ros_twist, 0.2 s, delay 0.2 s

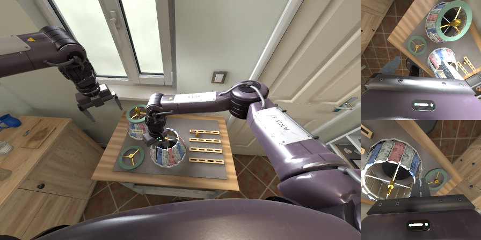R 437 97 221, -5 20 -98, -56 81 19, 4. L 533 283 400, 0 0 -100, 49 -87 0, 110. Base. Camera 133 -6 805, 62 -7 -78, -11 -99 0

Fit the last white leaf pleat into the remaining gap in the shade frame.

right_twist: {linear: {x: -0.005, y: -0.007, z: 0.000}, angular: {x: 0.00, y: 0.00, z: 0.00}}
right_gripper: {position: 0.000}
left_twist: {linear: {x: 0.000, y: 0.000, z: 0.000}, angular: {x: 0.00, y: 0.00, z: 0.00}}
left_gripper: {position: 0.110}
cmd_vel: {linear: {x: 0.000, y: 0.000}, angular: {z: 0.00}}
